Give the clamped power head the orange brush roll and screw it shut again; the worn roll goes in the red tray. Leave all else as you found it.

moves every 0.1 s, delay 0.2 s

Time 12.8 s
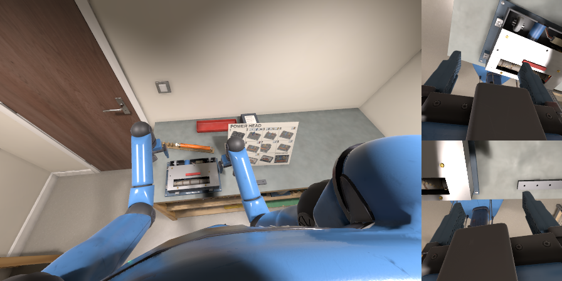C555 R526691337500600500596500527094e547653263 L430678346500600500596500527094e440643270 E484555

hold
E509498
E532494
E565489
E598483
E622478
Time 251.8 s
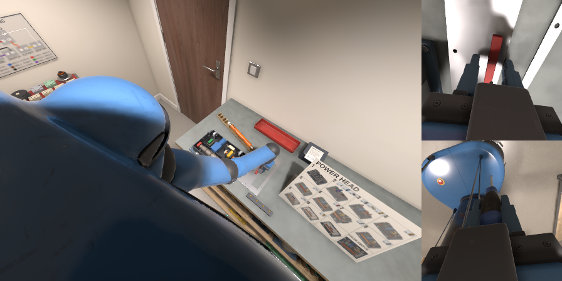C556 R559735214500600500566500425030e508635168 L577722347500600500573500431039e513638306 E544556

L500484500
hold
L500500500
hold
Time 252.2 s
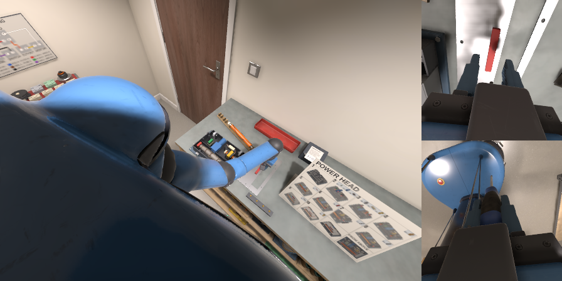C556 R559735214500600500566500425030e508635168 L577714347500600500573500431039e511639305 E544556

L500496500
L499479500
L495463501
L483467503
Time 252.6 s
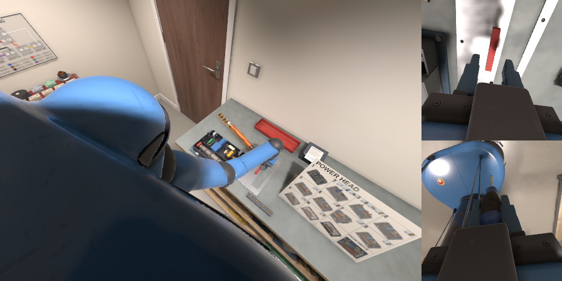C556 R559735214500600500566500425030e507635167 L577712347500600500573500431039e510639304 E544556

L469481504
L457493504
L450499503
L447501500
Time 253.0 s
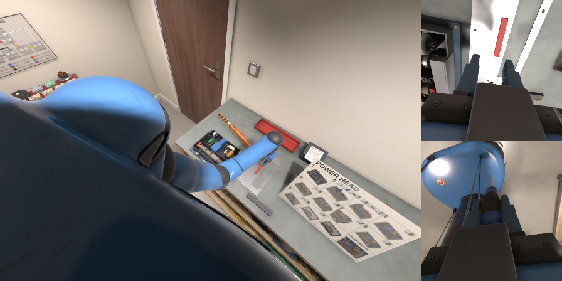C556 R558735214500600500566500425030e507635168 L568700348500600500573500431039e500645301 E544556

L448500497
L451500493
L456504492
L472516494
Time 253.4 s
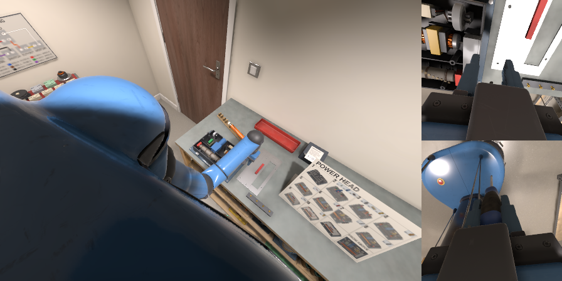C556 R559735214500600500566500425030e508635167 L545700348500600500573500431039e485651292 E544556

L488527497
L497527500
L500520501
L501510500
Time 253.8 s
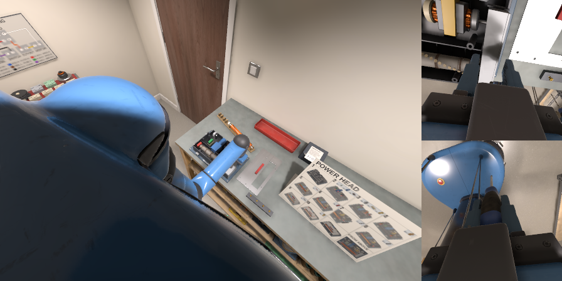C556 R559735214500600500566500425030e508635168 L535708346500600500573500431039e480652288 E544556

L500502500
hold
L499499500500500500461
L500500500
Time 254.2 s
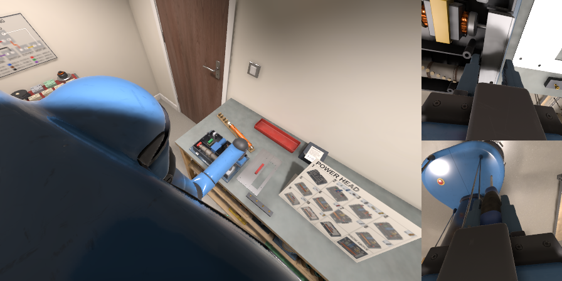C556 R559735214500600500566500425030e508635167 L535712346500600500573500431039e479652288 E544556

hold
hold
hold
hold
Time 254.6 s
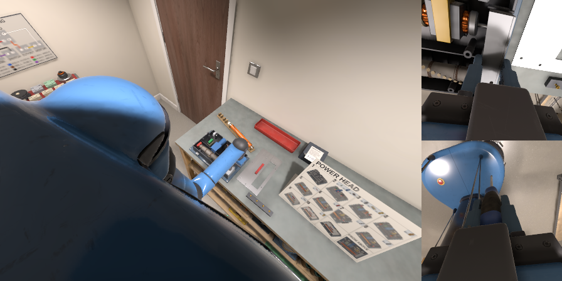C556 R559735214500600500566500425030e508635168 L535712346500600500573500431030e480652288 E544556

L500494500
L500488500
L500484500
L500483500
L500481500
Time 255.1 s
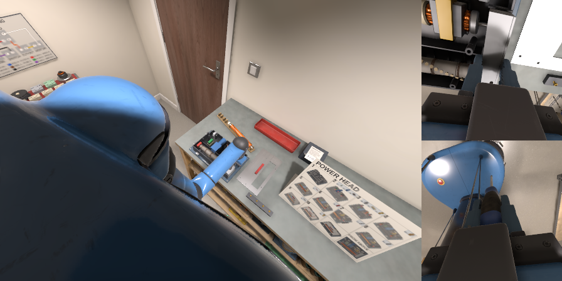C556 R559735214500600500566500425030e508635167 L535708346500600500573500431030e479652288 E544556

L500479500
L501474501
L502472501
L501482501
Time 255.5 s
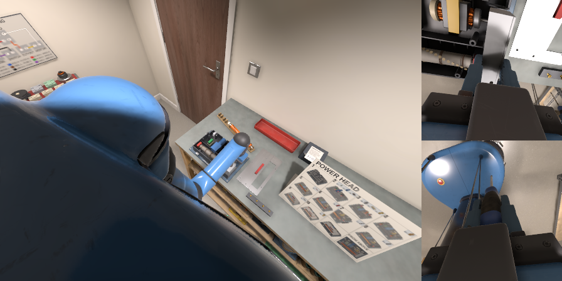C556 R559735214500600500566500425030e508635168 L535698346500600500573500431030e480652289 E544556

L500494500
hold
L500500500
L503500498
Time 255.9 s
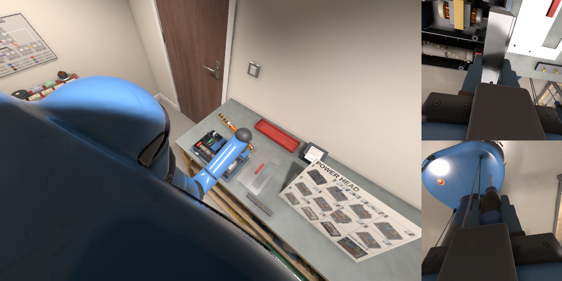C556 R559735214500600500566500425030e508635168 L535693346500600500573500431030e481652290 E544556

L521500488
L540500478
L547500471
L547500467
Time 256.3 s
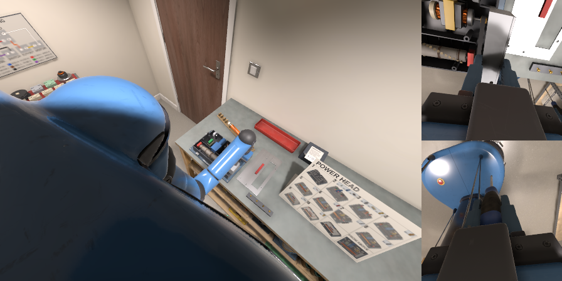C556 R559735214500600500566500425030e508635167 L545693341499600500573501431030e485651291 E544556

L546500467
L545500468
L545500468
L545500468
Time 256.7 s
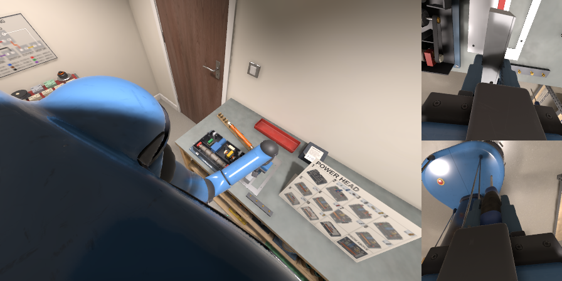C556 R559735214500600500566500425030e508635168 L565694327499600500573501431030e495649291 E544556

L543503469
L538508471
L527521479
L515534487
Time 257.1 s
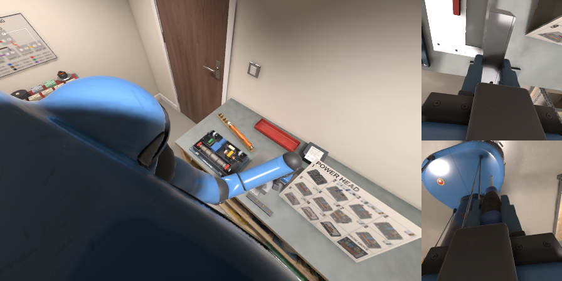C556 R559735214500600500566500425030e508635167 L583696314499600500573501431030e508644290 E544556

L505540494
L499537499500500498500
L498528501
L498518501
